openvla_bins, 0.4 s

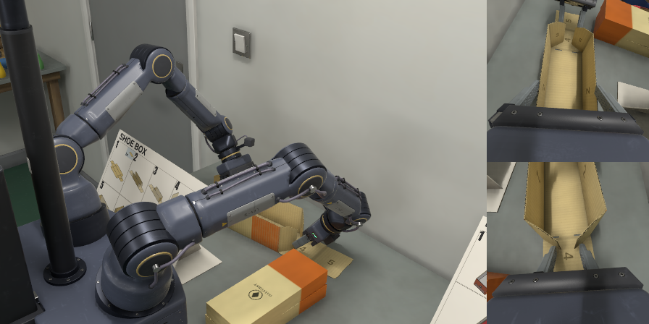R 167 219 1475, -51 46 73, 64 -37 68, 45. L 18 103 1556, 42 90 -5, -64 25 -73, 110. Base. Camera 947, 1 -87 -49

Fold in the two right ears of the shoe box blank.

124 126 131 128 128 128 92 128 128 128 128 128 128 255 128 128 128
